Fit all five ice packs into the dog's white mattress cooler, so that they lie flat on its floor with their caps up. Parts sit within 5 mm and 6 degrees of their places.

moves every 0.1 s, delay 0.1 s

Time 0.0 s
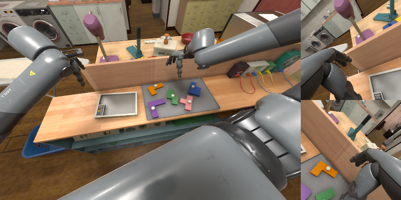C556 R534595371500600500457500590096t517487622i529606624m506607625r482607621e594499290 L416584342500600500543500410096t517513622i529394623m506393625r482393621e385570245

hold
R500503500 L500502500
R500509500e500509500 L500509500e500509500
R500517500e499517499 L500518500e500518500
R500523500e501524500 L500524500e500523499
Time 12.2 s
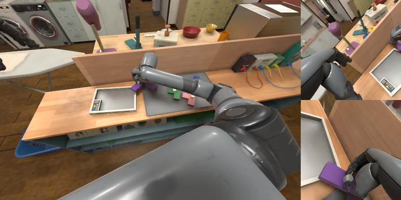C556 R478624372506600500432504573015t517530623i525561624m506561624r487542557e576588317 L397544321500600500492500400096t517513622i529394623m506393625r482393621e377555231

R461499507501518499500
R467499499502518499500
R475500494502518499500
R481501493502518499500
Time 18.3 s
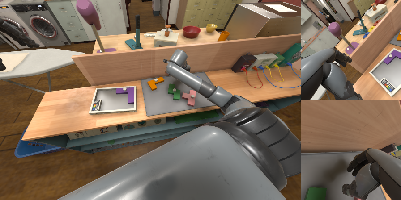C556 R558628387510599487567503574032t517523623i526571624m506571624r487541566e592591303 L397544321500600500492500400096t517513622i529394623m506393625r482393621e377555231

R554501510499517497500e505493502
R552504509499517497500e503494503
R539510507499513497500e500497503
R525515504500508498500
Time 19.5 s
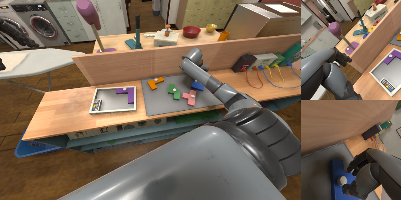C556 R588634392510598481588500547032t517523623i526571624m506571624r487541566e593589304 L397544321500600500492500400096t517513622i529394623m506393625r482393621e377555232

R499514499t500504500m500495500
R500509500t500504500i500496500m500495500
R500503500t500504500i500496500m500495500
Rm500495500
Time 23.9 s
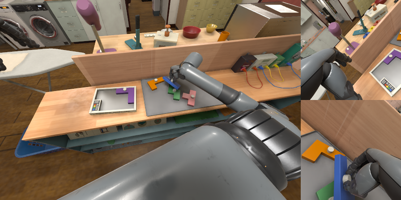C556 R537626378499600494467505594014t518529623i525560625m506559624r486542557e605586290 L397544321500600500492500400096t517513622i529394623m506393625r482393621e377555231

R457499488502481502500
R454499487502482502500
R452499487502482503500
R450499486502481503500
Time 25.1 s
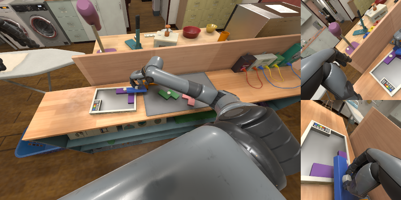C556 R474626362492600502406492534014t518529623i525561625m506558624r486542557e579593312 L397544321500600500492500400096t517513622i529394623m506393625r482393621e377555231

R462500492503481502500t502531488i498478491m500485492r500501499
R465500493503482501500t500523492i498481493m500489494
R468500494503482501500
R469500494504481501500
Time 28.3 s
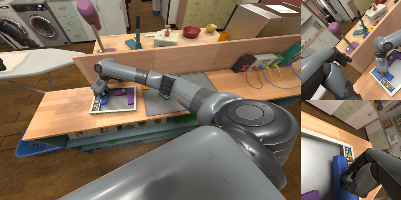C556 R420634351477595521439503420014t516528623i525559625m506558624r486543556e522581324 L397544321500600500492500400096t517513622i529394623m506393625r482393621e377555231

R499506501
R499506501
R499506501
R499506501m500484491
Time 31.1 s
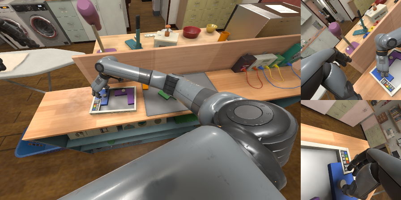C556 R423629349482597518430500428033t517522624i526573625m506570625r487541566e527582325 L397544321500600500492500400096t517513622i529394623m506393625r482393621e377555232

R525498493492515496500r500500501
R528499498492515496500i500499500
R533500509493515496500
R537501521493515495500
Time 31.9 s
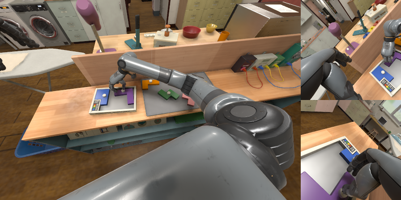C556 R448630360499600501405500468032t517522624i526571624m506571625r487541567e548584327 L397544321500600500492500400096t517513622i529394623m506393625r482393621e377555231

R504507509499504498500
hold
hold
hold
R500506500
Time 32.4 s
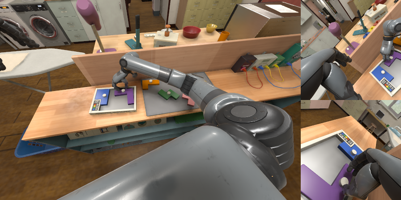C556 R450632364502600500404501473032t517522624i526571624m506571625r487541567e548584327 L397544321500600500492500400096t517513622i529394623m506393625r482393621e377555232

R500511500500500501500t500503500i500498500m500497500
R501513499t500505500i500496500m500495500
R501512499i500496500m500495500
R501508499t500504500i500496500m500495500
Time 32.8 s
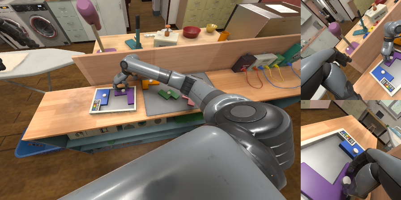C556 R450636364501600500404501473028t517525624i526569624m506568625r487541567e548586326 L397544321500600500492500400096t517513622i529394623m506393625r482393621e377555232

Rt500499500i500496500m500495500
Ri500496500m500495500
Ri500496500m500500499
R500500500i500496500m500501500
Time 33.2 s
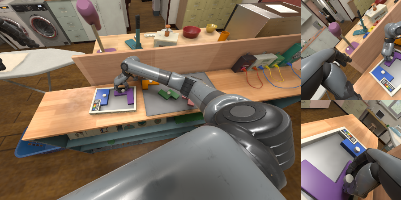C556 R450638363501600500404501473021t517526624i525564624m506563625r487541567e547586326 L397544321500600500492500400096t517513622i529394623m506393625r482393621e377555232

Ri500495500
Rt500507499i500498499m500497499
Rt501516496i500494498m500493497r500500497
Rt502519495i500494497m500492497
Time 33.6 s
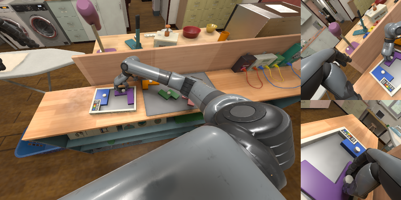C556 R450638363501600500404501473020t517525624i525561625m506563624r487541567e547586326 L397544321500600500492500400096t517513622i529394623m506393625r482393621e377555232

Rt502518495i499491497m500492497r500500497
Rt503522493i499489496m500490496r500500497
R501499501500501501500t503524492i499488496m500489496r500500497
R502499503500502501500t503525491i499487495m500488495r500500497
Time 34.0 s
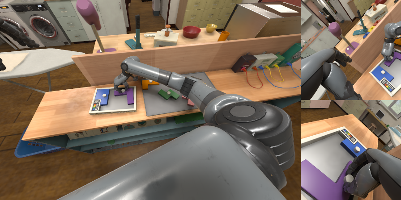C556 R450638363501600500404501473016t517528623i525561624m506561624r487541563e547586326 L397544321500600500492500400096t517513622i529394623m506393625r482393621e377555232

R502499503501502500500r500500497
R502499503501503500500
R502499503500503500500r500501497
R503499503500502500500
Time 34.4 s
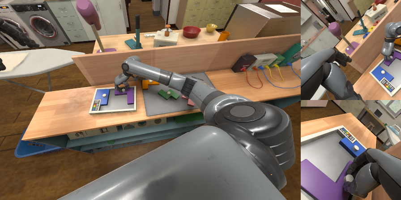C556 R451638365500600501403500476016t517529623i525561624m506561624r487541559e549587325 L397544321500600500492500400096t517513622i529394623m506393625r482393621e377555231

R503499503500502500500
R502499503500503500500t503524492r500501499
R502499503500503500500
R502499502500502500500
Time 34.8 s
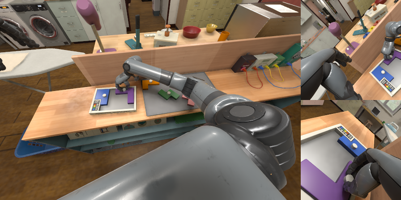C556 R452638366500600500402500480016t517529623i525561624m506561624r487542557e550587325 L397544321500600500492500400096t517513622i529394623m506393625r482393621e377555231

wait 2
Rt502519494i499490497m500491496
R500499500t501506499i500497499m500497499
Rt500499500i500501500m500501500
Rt500499500i500501500m500501500
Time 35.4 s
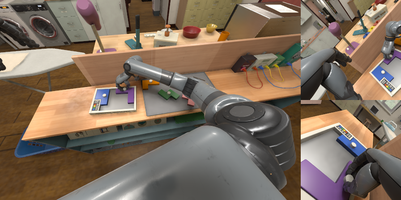C556 R452638367500600500402500482018t517528623i525561624m506562624r486542557e550587325 L397544321500600500492500400096t517513622i529394623m506393625r482393621e377555231

Rt500499500i500502500m500502500
R500497500t500498500i500502500m500502500
R500487500t500495500i501506500m500507500r500499502
R504477499500501500500i501507500m500507500r500499505
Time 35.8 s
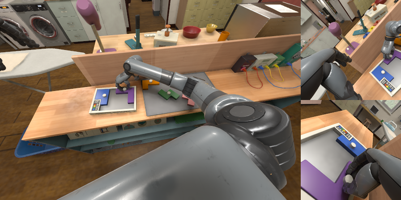C556 R452637367500600500402500482023t517525624i525564624m506564624r486542557e550587325 L397544321500600500492500400096t517513622i529394623m506393625r482393621e377555231

R520476497500504500500t500498500r500499505
R538481496500508500500r500499506e542495496
R549490495500510500500r500499505
R553497495499511500500r500499504
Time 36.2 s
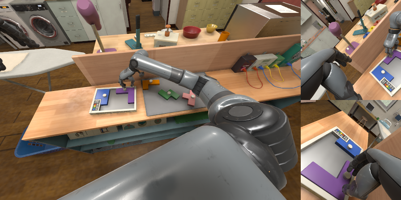C556 R464627366500600501400500490032t517522623i526571625m506571624r487541563e561585325 L397544321500600500492500400096t517513622i529394623m506393625r482393621e377555231

R554500496499512500500
R553500496500513500500
R553501496500513499500
R553500496499512499500
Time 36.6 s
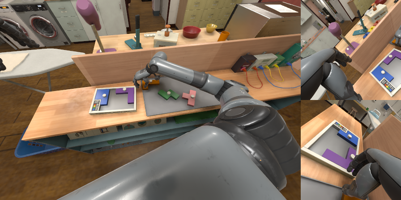C556 R487627364500600501400499509032t517522624i526571625m506571624r487540566e584583316 L397544321500600500492500400096t517513622i529394623m506393625r482393621e377555231

R553500497499512500500
R553500497500513500500
R553501496500513500500
R553500495500512499500
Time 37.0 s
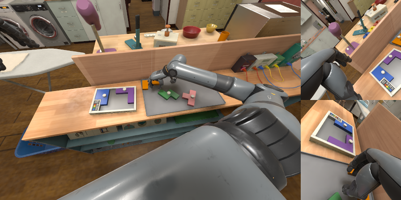C556 R511627363500600501404499529032t517522624i526571625m506571624r487540566e603575304 L397544321500600500492500400096t517513622i529394623m506393625r482393621e377555231

R553500494500511499500
R553501494499510500500
R553501493499510500500e518482464
R553501492500509499500
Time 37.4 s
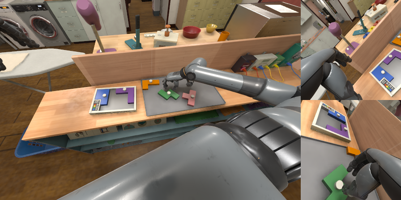C556 R535627361499600501410499544032t517522624i526571625m506571624r487540566e615561289 L397544321500600500492500400096t517513622i529394623m506393625r482393621e377555232

R554501491500508499500
R554501490499508499500
R553503489499506499500
R550506489500505499500
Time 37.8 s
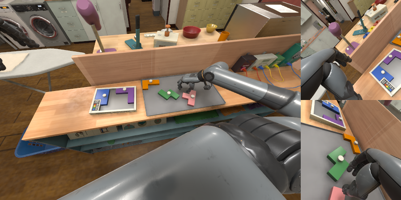C556 R558627358500600501417499555032t517522624i526571625m506571624r487540566e621560271 L397544321500600500492500400096t517513622i529394623m506393625r482393621e377555232

R539512490
R525516493499502500500
R511512497
hold
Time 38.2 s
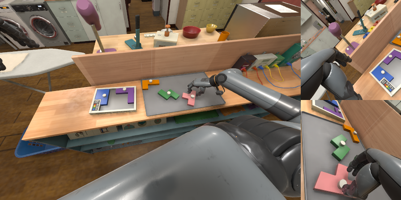C556 R573632354500600501419499559032t517522624i526571625m506571624r487540566e622563260 L397544321500600500492500400096t517513622i529394623m506393625r482393621e377555232

R500501500500500499500
hold
hold
R500506499
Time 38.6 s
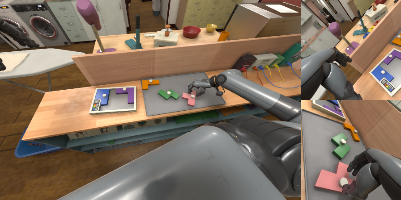C556 R573633354500600501419500559032t517522624i526571625m506571624r487540566e622564260 L397544321500600500492500400096t517513622i529394623m506393625r482393621e377555232

R500513499499500500500t500503500i500498500m500497500
R500516500t500505500i500495500m500495500e500500505
R499515500
R499508500t500504500i500495500m500495500
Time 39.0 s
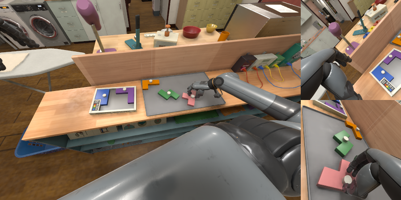C556 R573638354500600500419500559025t517526624i525568625m506567624r487540566e621564261 L397544321500600500492500400096t517513622i529394623m506393625r482393621e377555231

R500502500t500499500i500495500m500495500
Ri500495500m500495500
Ri500495500m500501500
Ri500495500m500502500
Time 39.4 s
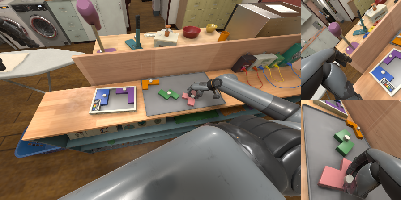C556 R573639354500600500419500559021t517525624i525562625m506562625r487540566e621564261 L397544321500600500492500400096t517513622i529394623m506393625r482393621e377555232

Rt500502500i500499500m500499500
Rt501513497i500496498m500493498r500500499
Rt502520495i499493497m500490497r500500497
R500496500t502519495i499491497m500491497
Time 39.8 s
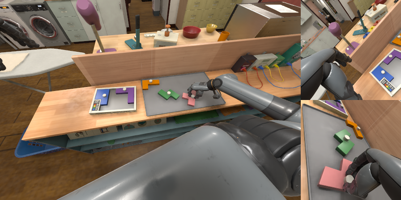C556 R573640354500600500419500559018t517527623i525561624m506562624r487540566e621564261 L397544321500600500492500400096t517513622i529394623m506393625r482393621e377555232

R500490500t502521493i499489496m500490495r500500497
R500484500t503524491i499487495m500488494r500500497
R499480500r500500497
R499482499t503525491i499487495m500487494r500500497
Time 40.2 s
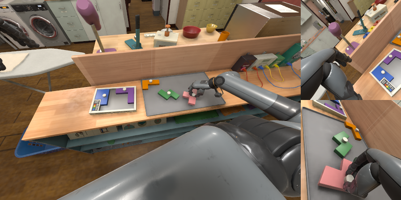C556 R573635354500600500419500559016t517529623i525560624m506561624r487540562e622563260 L397544321500600500492500400096t517513622i529394623m506393625r482393621e377555231

R500487499t503528489i499485494m500485493r500500497
Rt504532487i499483493m500484492
R500498501t504533486i499482493m500483492r500501498
hold
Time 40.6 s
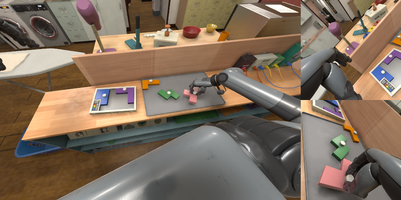C556 R573630353500600500419500559015t517529623i525560624m506561624r487540558e622562259 L397544321500600500492500400096t517513622i529394623m506393625r482393621e377555232

Rr500501499
R500498499
R498490500m500483491r500502499
R493483503
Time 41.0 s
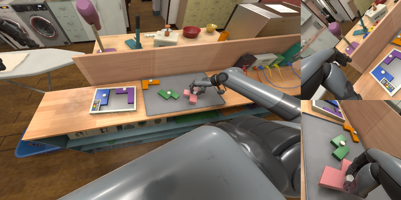C556 R573629353500600500419500559015t517529623i525560624m506561624r487541557e622562259 L397544321500600500492500400096t517513622i529394623m506393625r482393621e377555231

R479482510
R464485516e500489529
R455492519500501500500
R451497518500503500500
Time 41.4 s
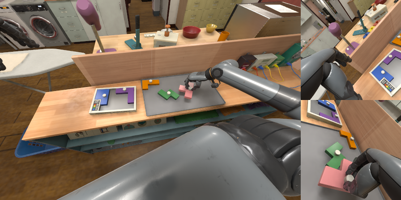C556 R561623359501600500419501559015t517529623i525560624m506561624r486543556e622560266 L397544321500600500492500400096t517513622i529394623m506393625r482393621e377555232

R449499516500504501500
R449499514501504501500
R449499511501505501500
R448499509501507501500e485517533
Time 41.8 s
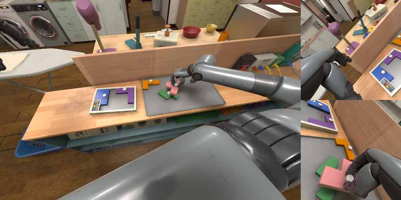C556 R539623365501600500423501564015t517529623i525560624m506561624r486543556e618554284 L397544321500600500492500400096t517513622i529394623m506393625r482393621e377555231

R448500507501508500500e482536529
R446500504500509501500e477546527
R445499501500510501500
R446499498501510500500
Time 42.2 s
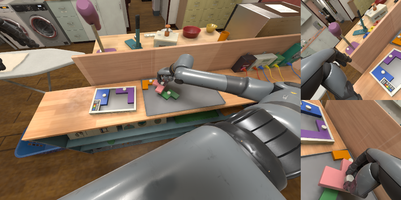C556 R516623368501600499432501573015t517529623i525560624m506561624r486543556e609566298 L397544321500600500492500400096t517513622i529394623m506393625r482393621e377555231

R447499495501511500500
R447499492501513501500
R448499488501514501500
R449499486501514500500
